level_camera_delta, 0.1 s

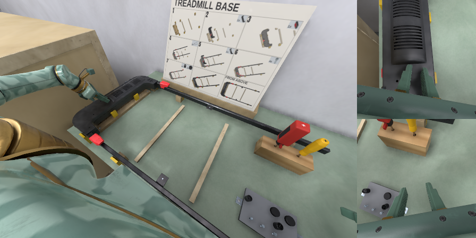R 472 400 10, 2 87 50, 100 -1 -3, 40. L -411 442 516, 35 88 32, 68 1 -74, 20. Base. Head 32 50. Camera 553, 0 77 64, 100 0 0

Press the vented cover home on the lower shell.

R500500500 L500511500501500500500 B500500500 E500500
